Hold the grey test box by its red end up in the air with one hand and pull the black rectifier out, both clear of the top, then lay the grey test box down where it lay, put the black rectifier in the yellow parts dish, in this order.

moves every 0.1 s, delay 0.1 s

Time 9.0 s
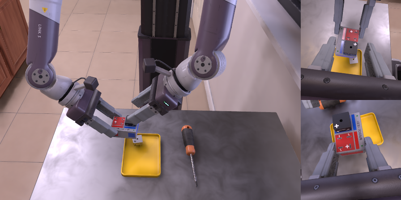C542 R480630372572569492489500401049e449536418 L491618373429570508511500599054e543520406

L493513504
L496508503
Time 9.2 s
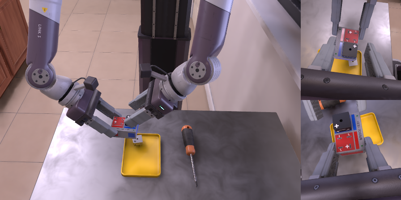C542 R480630372572569492489500401049e449536418 L489622374429570509512499599054e541524406

L498504502
L499502501
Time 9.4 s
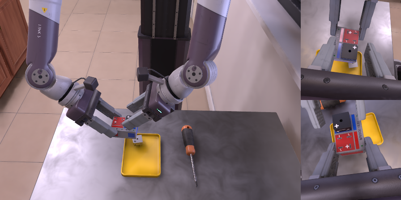C542 R480630372572569492489500401049e449536418 L488624374429570509512499599054e541526406

hold
hold
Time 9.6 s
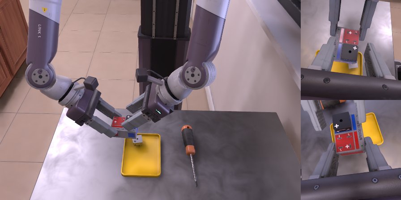C542 R480630372572569492489500401049e449536418 L487625374429570509512499599054e540526406

L501499502500500500460
L501499502500500500460
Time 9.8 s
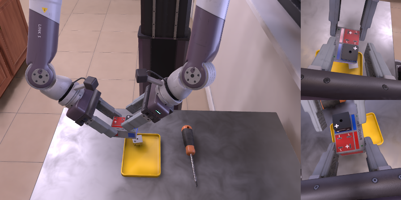C542 R480630372572569492489500401049e449536418 L487625374429570509512500599054e540527406

L501499501499500500460
L501498501500500500472
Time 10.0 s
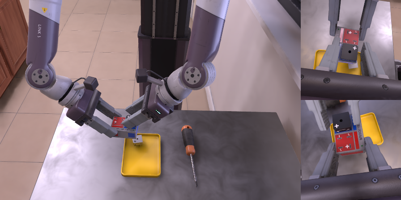C542 R480630372572569492489500401049e449536418 L487625374429570509512499599039e540526406

hold
hold
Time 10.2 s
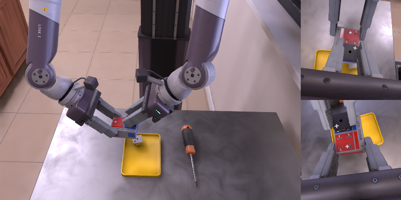C542 R480630372572569492489500401049e449536418 L487625374429570509512500599028e540526406

L501499501
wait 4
L501497501
L501495501
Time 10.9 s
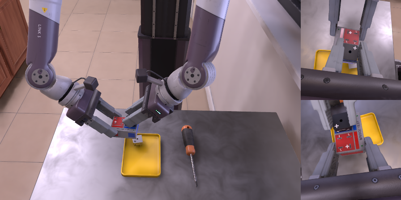C542 R480630372572569492489500401049e449536418 L487625374429570509512499599028e540527406

L500494501503500500500
L500494501506500500500
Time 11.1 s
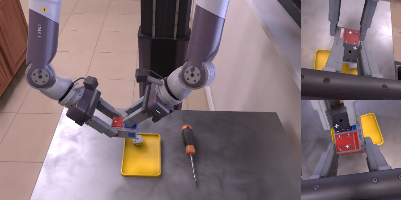C542 R480630372572569492489500401049e449536418 L487625374430570509512499599028e540526406

L501494501502500501500
L501495502495500502500
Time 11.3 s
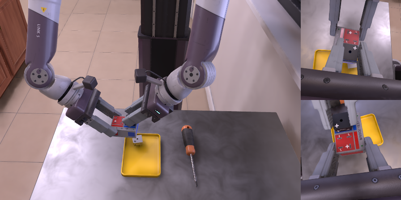C542 R480630372573568492489501401049e449536418 L487624374430571512512496599028e540527406

L501495502490500502500
L502495503490500501500
